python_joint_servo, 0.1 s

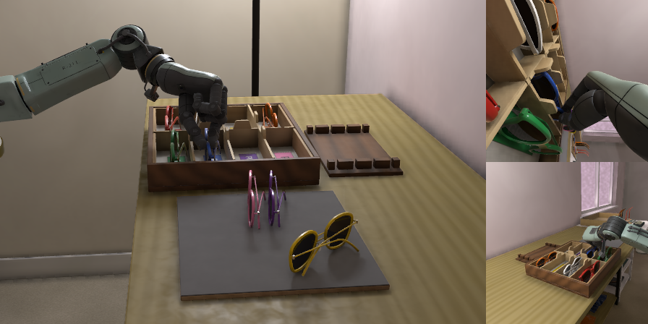R joints -8 -4 115 -52 -70 2, 556 -123 73, 5 -74 -67, 97 -12 20, 0, tips 19 41 149, 23 60 150, 8 54 75, -14 51 68. Torso joints 601. Base. Camera 426 -1301 467, 15 93 -35, 99 -16 0
arm.servo_j([-0.140, -0.063, 2.009, -0.905, -1.225, 0.035])
arm.gripper.move(0.000)
arm.move_thumb(0.019, 0.041, 0.149)
arm.move_index(0.023, 0.060, 0.150)
arm.move_middle(0.008, 0.054, 0.075)
arm.move_ring(-0.014, 0.051, 0.068)
torso.move(0.601)
base.move(0.000, 0.000, 0.000)

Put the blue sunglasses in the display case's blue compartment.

arm.servo_j([-0.139, -0.063, 2.008, -0.904, -1.224, 0.035])
arm.move_thumb(0.020, 0.039, 0.149)
arm.move_index(0.022, 0.065, 0.152)
arm.move_middle(0.008, 0.054, 0.076)
arm.move_ring(-0.013, 0.051, 0.068)
